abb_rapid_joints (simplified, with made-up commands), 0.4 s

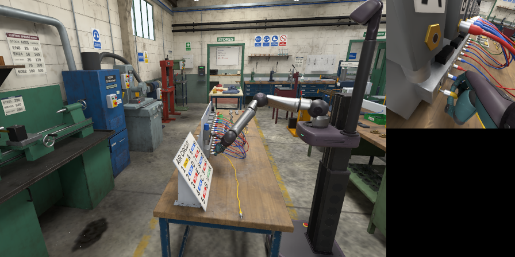R joints 20 85 50 73 65 -73 -19, 694 -25 59, 41 2 -91, 5 -100 0, 1, tips 17 35 105, 18 57 107, 6 45 62, -10 43 56, -22 42 51. Torso joints 881. Base. Camera 631 1364 709, 14 -94 -31, -99 -15 -2
MoveAbsJ [19.8,84.9,50.2,73.1,65.2,-72.9,-18.7], v10, fine, tool0;
g_MoveTo 0.8;
Set_thumb [17.0,35.3,105.4];
Set_index [18.5,57.4,107.2];
Set_middle [6.4,44.8,62.4];
Set_ring [-9.8,43.4,55.9];
Set_little [-22.2,41.5,50.5];
Set_torso [880.5];
Set_base [0.0,0.0,0.0];

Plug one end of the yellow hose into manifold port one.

MoveAbsJ [20.2,84.5,50.2,74.6,64.8,-73.0,-17.8], v20, fine, tool0;
g_MoveTo 0.0;
Set_thumb [21.4,56.8,91.5];
Set_index [23.5,36.2,92.2];
Set_middle [6.3,44.8,62.5];
Set_ring [-9.9,43.5,56.0];
Set_little [-21.8,41.5,50.5];
Set_base [0.1,0.1,0.0];
